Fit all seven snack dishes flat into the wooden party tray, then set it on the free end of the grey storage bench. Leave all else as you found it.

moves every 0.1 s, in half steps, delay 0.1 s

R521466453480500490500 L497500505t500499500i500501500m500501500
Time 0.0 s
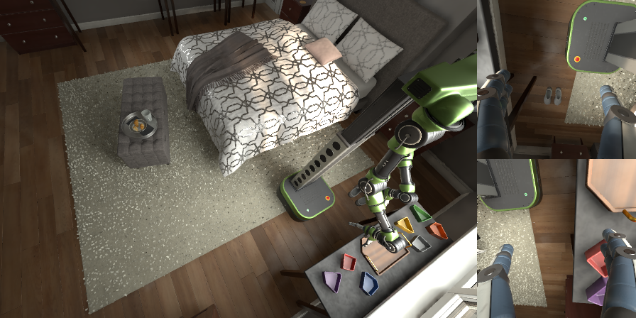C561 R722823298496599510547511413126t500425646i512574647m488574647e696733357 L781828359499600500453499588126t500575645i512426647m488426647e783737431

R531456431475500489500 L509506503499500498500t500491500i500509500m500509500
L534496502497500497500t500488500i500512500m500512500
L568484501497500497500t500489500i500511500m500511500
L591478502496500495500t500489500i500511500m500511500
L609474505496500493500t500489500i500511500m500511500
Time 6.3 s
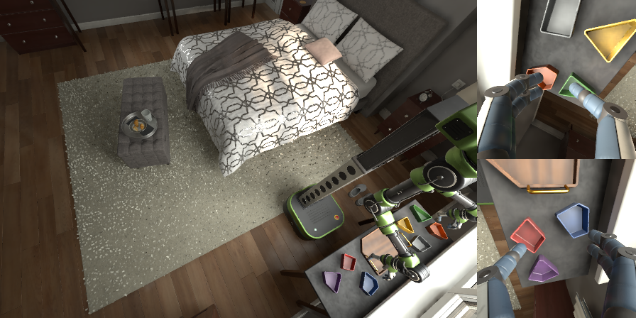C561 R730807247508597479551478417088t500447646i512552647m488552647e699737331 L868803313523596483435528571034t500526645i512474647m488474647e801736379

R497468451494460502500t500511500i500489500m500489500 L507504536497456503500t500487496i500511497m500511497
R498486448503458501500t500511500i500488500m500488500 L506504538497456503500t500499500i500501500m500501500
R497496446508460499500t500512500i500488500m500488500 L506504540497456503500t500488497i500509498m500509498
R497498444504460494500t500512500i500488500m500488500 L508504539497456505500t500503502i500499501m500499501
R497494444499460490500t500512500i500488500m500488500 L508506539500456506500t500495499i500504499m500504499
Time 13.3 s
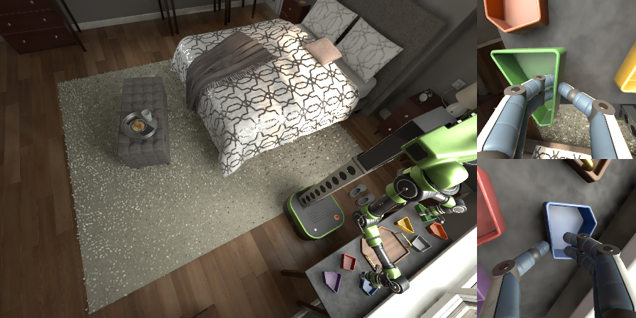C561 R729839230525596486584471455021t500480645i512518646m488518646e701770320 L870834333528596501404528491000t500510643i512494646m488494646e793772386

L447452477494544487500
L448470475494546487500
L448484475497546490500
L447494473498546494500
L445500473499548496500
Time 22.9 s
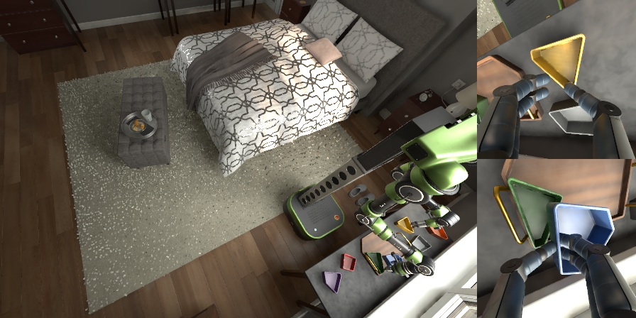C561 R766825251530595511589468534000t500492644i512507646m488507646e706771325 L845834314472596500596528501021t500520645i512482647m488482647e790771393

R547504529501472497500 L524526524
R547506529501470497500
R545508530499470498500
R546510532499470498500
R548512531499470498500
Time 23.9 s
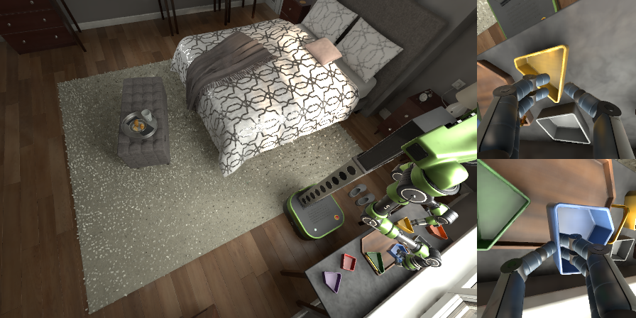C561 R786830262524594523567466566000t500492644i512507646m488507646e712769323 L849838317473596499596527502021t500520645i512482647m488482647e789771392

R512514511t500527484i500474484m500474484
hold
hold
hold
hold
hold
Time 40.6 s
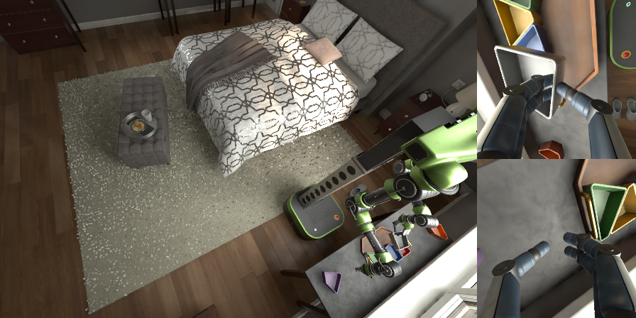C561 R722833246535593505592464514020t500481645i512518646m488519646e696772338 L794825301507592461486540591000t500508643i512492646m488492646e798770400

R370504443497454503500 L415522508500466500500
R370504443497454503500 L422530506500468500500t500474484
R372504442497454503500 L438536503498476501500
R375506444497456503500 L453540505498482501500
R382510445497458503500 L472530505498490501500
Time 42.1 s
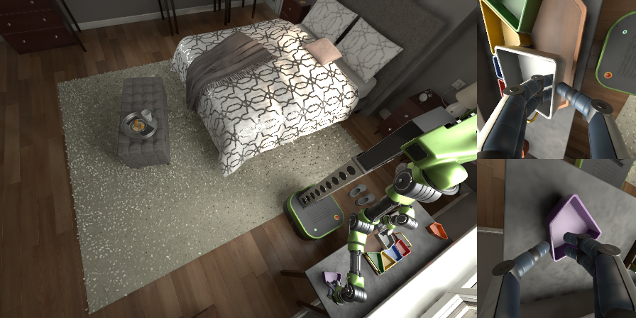C561 R670839222524594523566467568020t500481645i512518646m488519646e690768311 L774833302518592465460539583000t500508643i512492646m488492646e801771395

R497538511 L497514509
R498538507t500503500i500497500m500496500 L498516507
R498536507t500504500i500496500m500495500 L497520505
R499530503i500496500 L497524505
R497522505t500504500i500496500m500495500 L497528503t500474485
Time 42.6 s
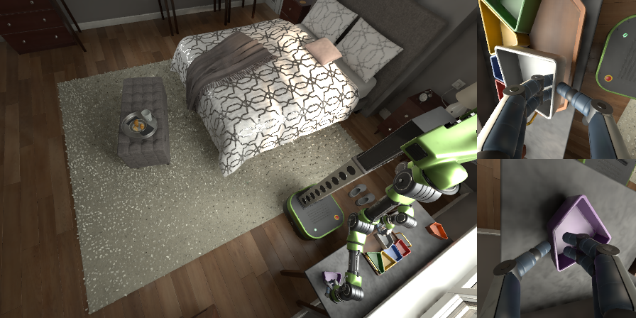C561 R670846223523595523566467567016t500483645i512516646m488516647e689768311 L774836303516592463459540582000t500508643i512492646m488492646e801771397

R497514505t500504500i500496500m500495500 L495530504
Rt500504500i500496500m500495500 L496534506
Rt500504500i500496500m500495500 L496534506
Rt500504500i500496500m500495500 L497534505
Rt500499500i500496500m500495500 L497530503
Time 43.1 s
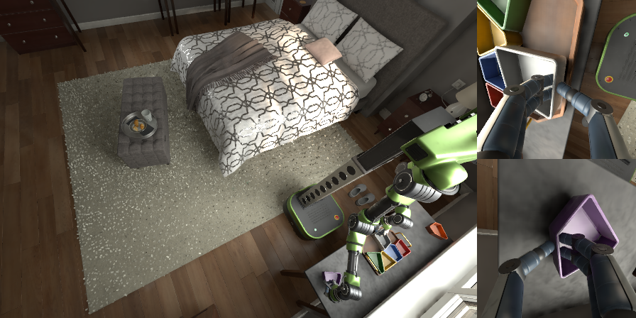C561 R670849223523595523566468567005t500489645i512511646m488509647e689768310 L774842303516592463459540582000t500508644i512492646m488492646e801771396

Ri500495500m500500499 L497526503
Rt500502500i500499500m500498499 L497522503t500480490i500521489m500520489
Rt500515494i500492496m500489495 L497516503t500493497i500508497m500507497
R499496503t500526486i500483491m500479490 Lt500501500i500499500m500499500
R499476504t500532479i500476486m500473485 Lt500502500i500498500m500498500
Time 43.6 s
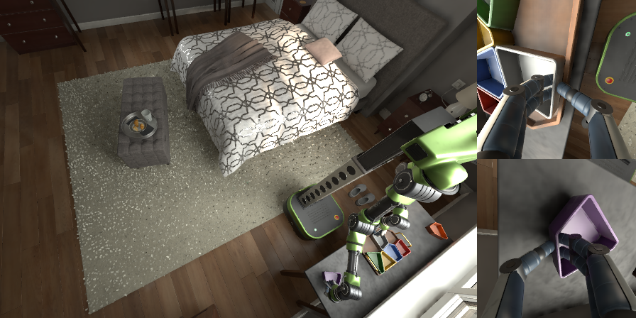C561 R670849223523595523566468568001t500490645i512508647m488508647e689768310 L774847303516592463459540582000t500508644i512492647m488492646e801771395

R502452506500502500500t500530480i500476486 Lt500504500i500498499m500498499
R510426512500506500500i500475486 Lt500505501i500498499m500498499
R521412520502510499500t500528482 L497502505t500505501
R542410539501518497500i500475485 L496480506t500506502
R561420554501524497500 L500458506500498500500t500510502i500494500m500495500
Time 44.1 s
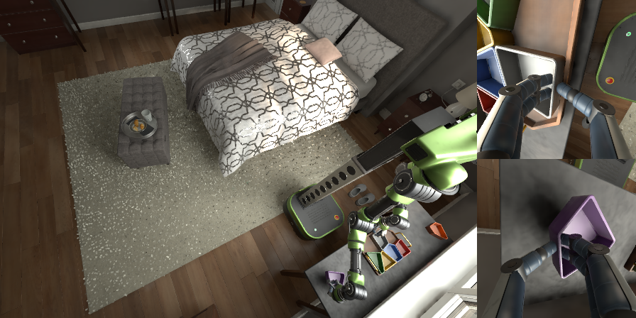C561 R672838224523595522568468566000t500492644i512508646m488507647e691769314 L774847303516591463459540582004t500510642i512488646m488488646e801771395

R579444569501532497500 L518438505500488500500t500508502m500495500
R588470579503536497500 L541434504500476500500t500504501
R594490583503538497500 L564448503502466499500m500497501
R595500585503540495500 L578464500502458499500
R596504585503540495500 L584484500502456499500t500501500
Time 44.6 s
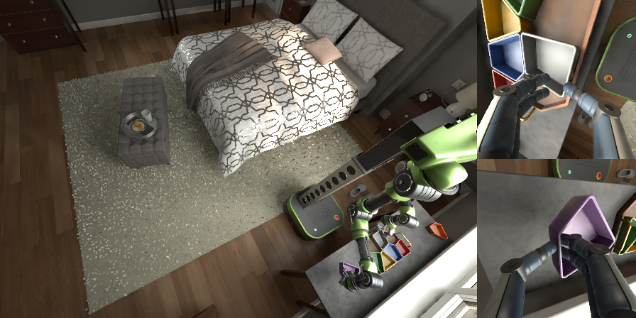C561 R689826238528595517581467548000t500492644i512508646m488507647e696771330 L781835303519592465450540577019t500519645i512482646m488483646e801770399

R596506585503540495500 L586494500502454499500
R596506585501538496500 L586500500502454499500
R596504585501538496500 L586502500502452499500
R596504585501538496500 L586502500500452500500
R596506585501538496500 L586504500500454500500
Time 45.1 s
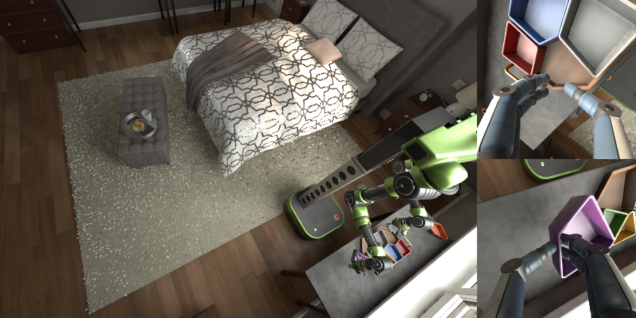C561 R711826255533594507591466523000t500492644i512508646m488507647e695771348 L800833302529593475426538556021t500520645i512482646m488482647e797770400

R598506584501538496500 L586504500500454500500
R598506584501538496500 L586504500503454501500
R596508583503538495500 L588504499503454501500
R593512580503536495500t500527483i500474485m500472484 L588504499501454502500
R586518571503532495500 L587502497500454500500
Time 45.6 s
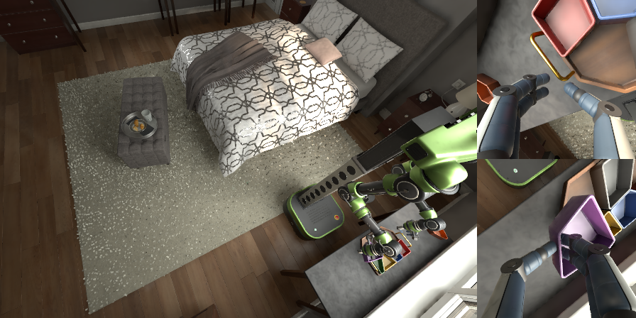C561 R734827273535593496593464493000t500492644i512508646m488507647e683768357 L822833301534593489410535525021t500520645i512482646m488482647e793771394

R575524564501526496500 L588502499500454500500
R561534554501522496500 L588502499500454500500
R548538544501516497500 L588504499501454502500
R530530528501510497500 L588504499501454502500
R516518516 L590504499501454502500
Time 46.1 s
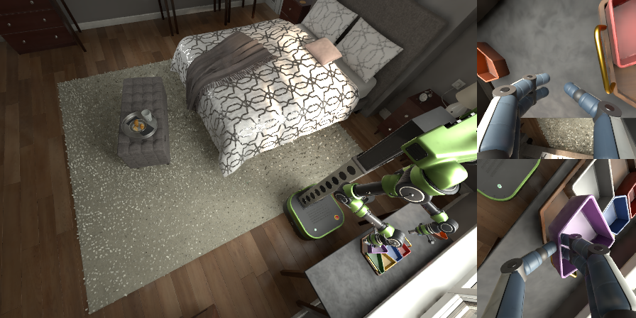C561 R747831283535593490590463477000t500492644i512508646m488507647e678768354 L839833301534594500406534496021t500520645i512482646m488482647e795772387

L590502500500454500500
L589502501500454500500
L589502501500454500500
L590502500499454503500
R499504504499500498500 L592498498498454501500
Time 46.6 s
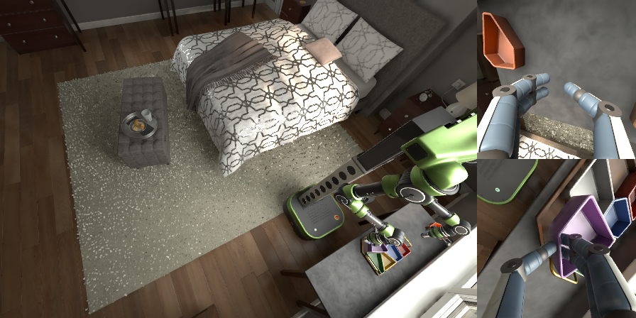C561 R749833284536593490589463475000t500492644i512508646m488507647e678768353 L861833300530594513414533461021t500520645i512482646m488482647e803771375

L594496497496454501500
L595494495496454499500
L597492496496454499500
L599492494495454497500
Rt500527484i500474484 L600492491492454496500
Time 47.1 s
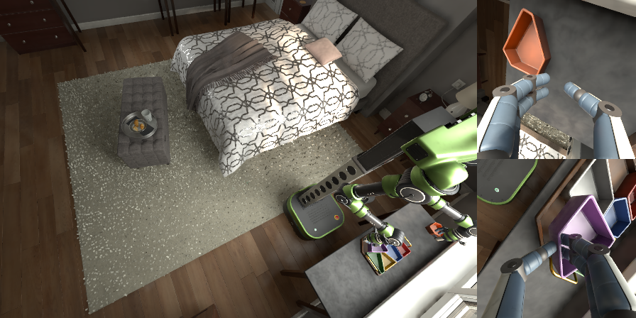C561 R749833284536593490589462475000t500492644i512508646m488507647e678768353 L879833299523595520430531436021t500520645i512482646m488482647e813769368

L594498487492460494500
L587502485491466492500
L563496486491478492500
hold
hold
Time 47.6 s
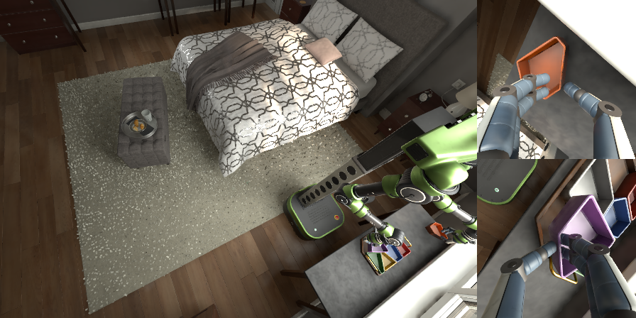C561 R749833284536593490589462475000t500492644i512507646m488507647e678768353 L896838299515595526451530418021t500520645i512482646m488482647e825764360

hold
hold
hold
hold
L526462481
R500506506 L526462481
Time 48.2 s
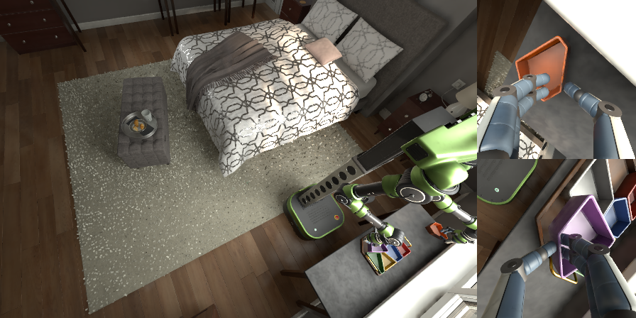C561 R749833284536593490589462475000t500492644i512507646m488507647e678768353 L895838299515596526451530418021t500520645i512482646m488482647e825764361

L526462481
hold
hold
R499508509497498497500t500526484i500473483 L525472479492500488500
R495512512496496495500 L528484476489500487500
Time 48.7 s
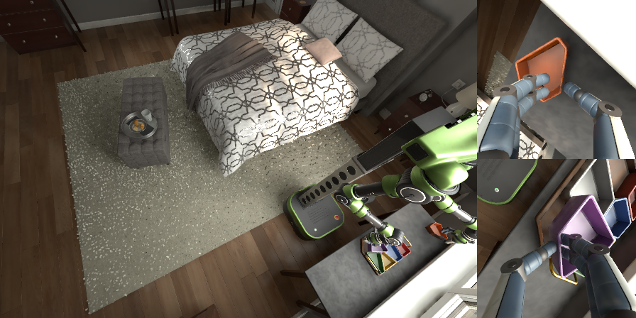C561 R749833285536593490589462475000t500492644i512507646m488507647e678768353 L896839299515596526451530418021t500520645i512482646m488482647e825764360

R495514512 L532492475
R497516509 L534492474489500487500t500497501i500504501m500505500
R500518506 L536484474489500487500t500496501i500504501
R499524504499500498500 L537476471489500485500t500496500i500505500m500506500
R499528504 L536464469t500494500i500506500m500506500
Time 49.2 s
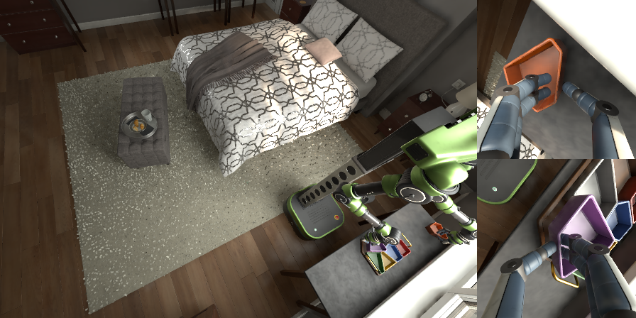C561 R749836286538592489589460477000t500492644i512507646m488507647e677768354 L896846298515595526452530418015t500517646i512485647m488485647e827763359

R497532505 L538456469486500483500t500494500i500506500m500506500
R499534504 Lt500495500i500506500m500506500
R499536504 Lt500494500i500507500m500506500
R499534504 L540444468t500494499i500506499m500501499
R499532504 Lt500493497i500506497m500506497
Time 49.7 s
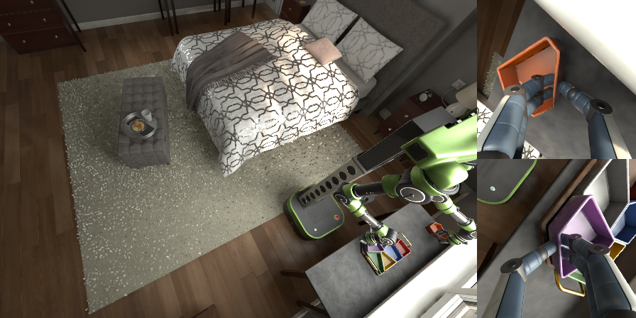C561 R749843285539592489589460477000t500492644i512507646m488507647e677768354 L896849298516595526452530418001t500510646i512492648m488492648e827762358

R499528504 Lt500482489i500515491m500516491
R499524504t500520490i500479488m500478489 Lt500472481i500524485m500525486
R500516506t500507497i500492497m500492497 Lt500471480i500526485m500527485
R500510506t500499500i500501500m500501500 L539436471487500485500i500526485
Rt500498500i500502500m500502500 L532422475489502487500t500473482
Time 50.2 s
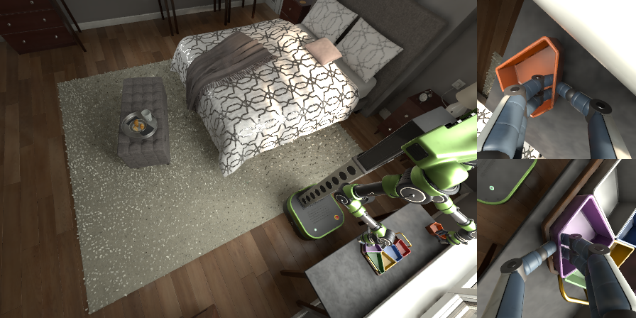C561 R749847285539592489589460477000t500492644i512508647m488508647e678768353 L896849298516595526452530418000t500507644i512493646m488492646e827762358

Rt500496500i500502499m500502499 L521402481490504488500
Rt500495501i500503499m500503499 L501386485493514490500m500527485
R497504505t500494501 L482378491495526491500
R498484507t500493502 L467390494496538493500
R497462503t500490502i500504500m500506500 L457408497498544494500
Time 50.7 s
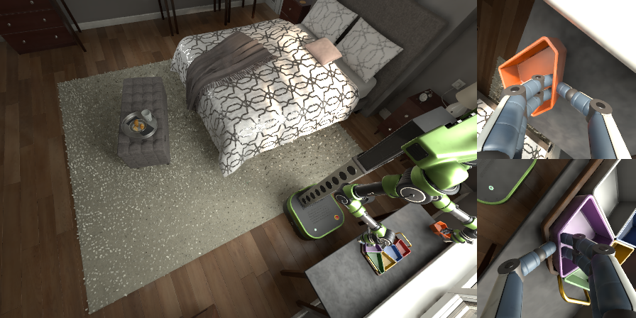C561 R749847285539591489589459477006t500490643i512513646m488512647e678768353 L892836299518595524444530423000t500507643i512493646m488492646e823765362

R496438493501492502500t500488502i500508500m500509500 L451432499498546494500
R493428479499482504500t500493501 L448450502498548494500
R492438463500470506500 L447468504499548496500
R492456450501462508500 L445480505499548498500
R491476444501460510500 L446490507499548498500
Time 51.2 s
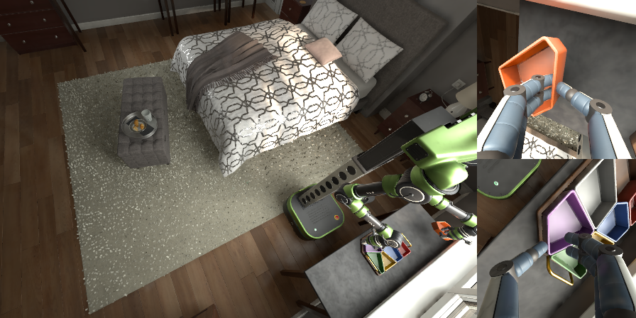C561 R748833280537593495592462491026t500478645i512520646m488521647e681769353 L878826300526595516419531450000t500507643i512493646m488492646e812769368

R490486442501458510500 L444496508499548498500
R488496443499458511500 L442498510499548498500
R488502443499458511500i500501500 L442498510499550498500
R488508443499458509500 L444498509499550498500
R488512443499458509500 L445500511501548497500
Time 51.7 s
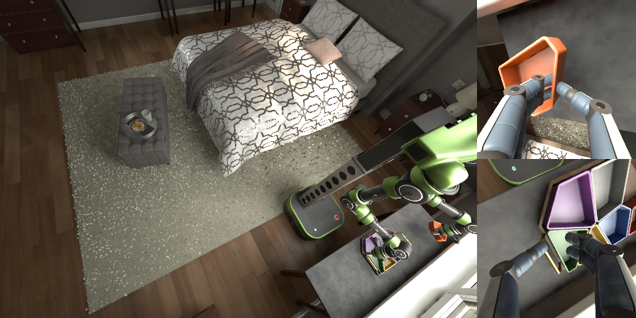C561 R746831268531595505593468517026t500478645i512521646m488521647e689771346 L867825301531595506407532480000t500507643i512493646m488492646e806771373

R488516443497458509500 L445504511501548497500
R492518448497460509500 L445504511499548498500
R493516464496472506500 L445504513499548498500t500474483i500527484m500527484
L445504513497548497500
L445504513496548495500
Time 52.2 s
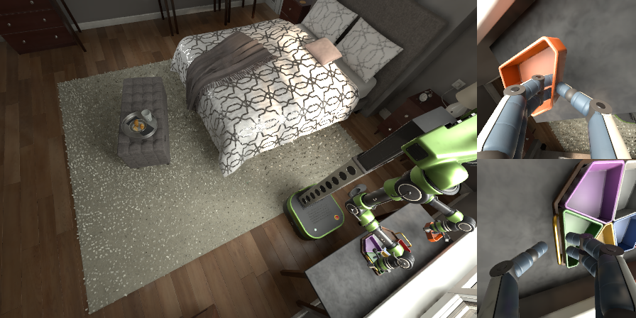C561 R744833256523597512587474543026t500478645i512522646m488521647e695772338 L855825303533594493407534517000t500507643i512493646m488492646e798772382

L447504513496548495500
L447504513496548495500
L449504512498548494500
L449504510498548494500
L449504512498548494500
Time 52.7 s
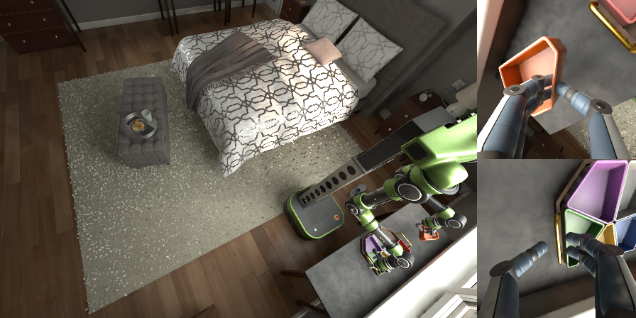C561 R743833256523597511586474543026t500478645i512522646m488521647e695772338 L845825305531593480419537545000t500507643i512493646m488492646e793771389

L451504510497548497500
L449504510497548497500
L451504510499548496500
L451504510501548496500
L451504510501548497500
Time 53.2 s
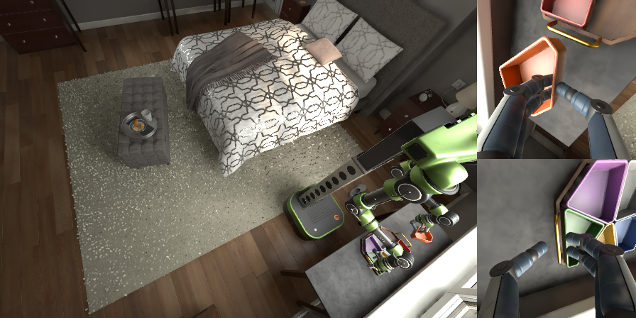C561 R744833256523597511587474543026t500478645i512522646m488521647e695772338 L834825306525592468442540571000t500507643i512493646m488492646e790771396

L452504509499548498500
L452504507499548498500t500474485
L452504507501550497500
L451504505502550499500
L451504505502548499500
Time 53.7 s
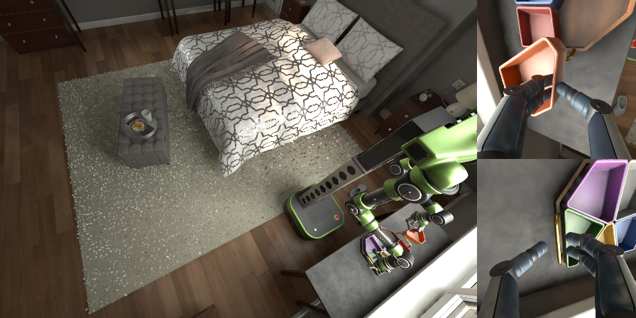C561 R744833256523597511587474543026t500478645i512522646m488521647e695772338 L824826306513592462472540587000t500507644i512493646m488492646e790770402

L451506505502548499500
L451506505504548499500
L451508503504548499500
L453510503504548501500
L452514501504548501500
